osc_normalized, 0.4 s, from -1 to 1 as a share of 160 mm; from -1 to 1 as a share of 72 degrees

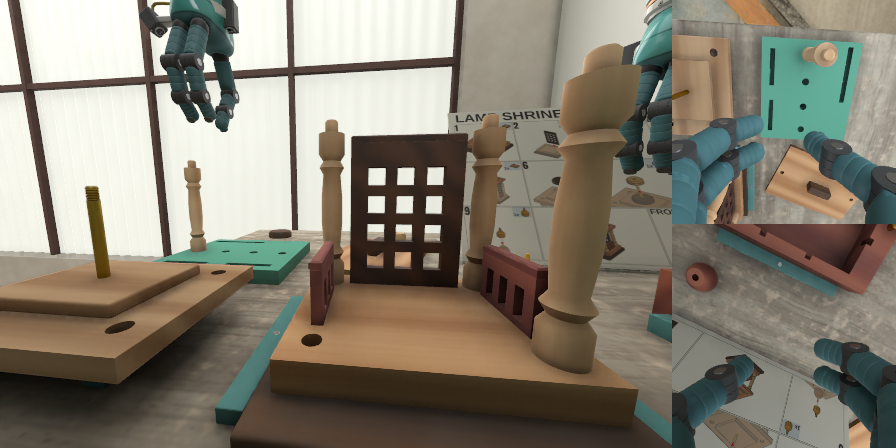R 400 -404 151, 0 0 -100, -22 98 0, 45, tips 0 -32 145, 12 30 146, -12 30 146. L 545 107 220, -1 0 -100, 97 -25 -1, 29, tips 0 24 145, 12 -23 147, -12 -22 147. Base. Camera 183 -13 117, 98 -14 -14, -14 -99 0

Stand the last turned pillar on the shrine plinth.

[0.000, 0.000, 0.000, 0.000, 0.000, 0.000, 0.28, 0.000, 0.000, 0.000, 0.000, 0.000, 0.000, 0.000, 0.000, 0.000, 0.288, 0.275, -0.129, 0.003, -0.004, 0.000, 0.53, 0.000, 0.000, 0.000, 0.000, 0.000, 0.000, 0.000, 0.000, 0.000, 0.000, 0.000, 0.000]
